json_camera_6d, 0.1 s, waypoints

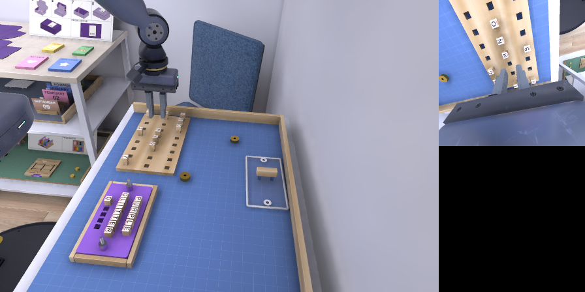R -167 -91 837, -6 80 59, -100 -9 3, 21. Base. Camera 518, 5 -80 -60
{"arm": {"position": [-0.167, -0.091, 0.837], "rotation": [-0.078, 0.587, -0.806, -0.995, -0.091, 0.030], "gripper": 0.021}, "base": [0.000, 0.000, 0.000]}

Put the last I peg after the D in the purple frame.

{"arm": {"position": [-0.156, -0.115, 0.891], "rotation": [-0.077, 0.594, -0.801, -0.995, -0.094, 0.027], "gripper": 0.021}, "base": [0.000, 0.000, 0.001]}
